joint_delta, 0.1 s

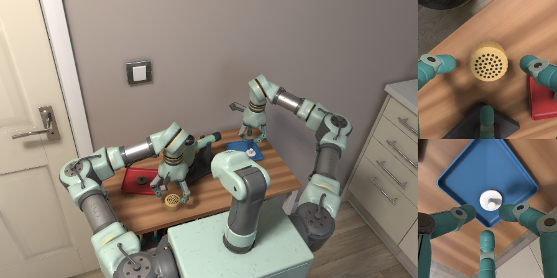R joints 99 48 -90 85 -126 117 -104, 561 -329 917, 6 -1 -100, 20 -98 2, 29, tips 0 -23 146, 20 12 147, -19 11 147. L joints 87 17 -74 112 -137 132 130, 412 28 895, 0 0 -100, 9 100 0, 78, tips 0 47 146, 41 -23 147, -40 -24 147. Torso joints 250. Base. Camera -346 254 1821, 69 -31 -66, -36 -93 6

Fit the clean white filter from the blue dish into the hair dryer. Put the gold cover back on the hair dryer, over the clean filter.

R477499491459510494486501t500500500i500500500m500500500 L500500499498504496502501t500500501i500500500m501501500
